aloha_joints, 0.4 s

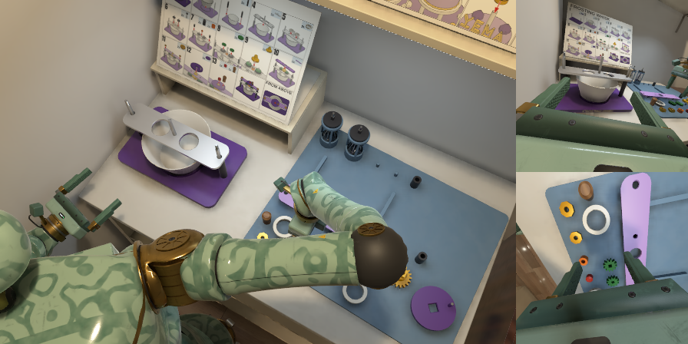R joints 53 120 -94 128 -115 53 -44, 156 -516 926, 0 -1 -100, 68 -73 1, 76. L joints -4 3 -26 110 88 -42 116, 390 -64 979, 48 -88 4, -88 -48 -1, 110. Torso joints 376. Base. Camera -190 -333 2025, 43 -9 -90, -29 -96 -4
[-0.061, 0.048, -0.450, 1.925, 1.542, -0.740, 2.027, 1.00, 0.924, 2.093, -1.644, 2.236, -2.007, 0.918, -0.775, 0.69, 0.376, 0.000, 0.000, 0.000]

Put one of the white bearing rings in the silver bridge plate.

[-0.061, 0.048, -0.451, 1.930, 1.535, -0.740, 2.035, 1.00, 0.939, 2.205, -1.903, 2.127, -1.883, 0.664, -0.988, 0.69, 0.374, 0.000, 0.000, 0.000]
